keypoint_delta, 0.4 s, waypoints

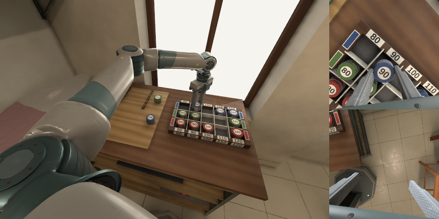R 516 296 67, 0 100 0, 82 0 -57, 128. L 192 507 580, 0 100 0, 80 0 60, 51. Base. Head 35 43. Camera 579, 0 69 72, 100 0 0

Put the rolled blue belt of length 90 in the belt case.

R501500500 L500520501492500493508500505 B499500500
